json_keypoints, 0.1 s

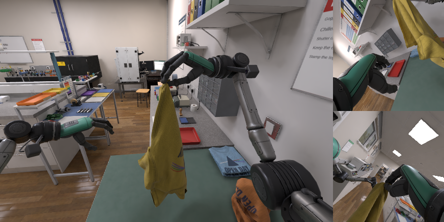R 464 -46 1461, -12 78 -62, -9 61 79, 0, tips 17 45 121, 18 60 127, 4 58 126, -13 51 121, -28 53 110. L 532 201 1233, 31 -45 -84, -47 70 -55, 67, tips 15 -5 125, 21 -88 125, 4 -88 125, -13 -90 122, -27 -88 110. Base. Head -5 25. Camera 92 -8 1548, 90 -8 -42, -9 -100 0
{"right": {"points": [478.5, -139.5, 1534.7, 464.6, -52.2, 1453.0, 462.9, -40.0, 1468.8], "thumb": [17.1, 45.5, 121.4], "index": [18.0, 60.2, 126.7], "middle": [4.1, 58.2, 125.7], "ring": [-12.6, 50.8, 121.4], "little": [-27.5, 52.8, 109.5]}, "left": {"points": [495.2, 255.2, 1333.5, 511.7, 231.6, 1209.1, 552.6, 170.7, 1256.9], "thumb": [15.2, -5.5, 124.8], "index": [20.9, -87.6, 125.4], "middle": [3.9, -88.3, 125.2], "ring": [-12.7, -90.1, 121.6], "little": [-26.9, -87.7, 109.6]}, "base": [0.0, 0.0, 0.000], "head": [-0.086, 0.436]}

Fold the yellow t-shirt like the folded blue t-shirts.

{"right": {"points": [470.2, -138.4, 1534.2, 456.0, -51.0, 1452.5, 454.3, -38.8, 1468.3], "thumb": [18.6, 66.8, 110.6], "index": [19.7, 39.3, 118.2], "middle": [4.5, 49.7, 121.4], "ring": [-12.6, 50.7, 121.4]}, "left": {"points": [516.2, 235.7, 1334.8, 530.0, 213.0, 1209.5, 568.5, 148.1, 1257.4], "thumb": [15.3, -4.4, 124.8], "index": [21.0, -89.1, 125.5], "middle": [3.9, -89.3, 125.2], "ring": [-12.8, -90.4, 121.6], "little": [-27.8, -91.1, 108.1]}, "base": [0.0, -0.3, 0.000], "head": [-0.087, 0.438]}
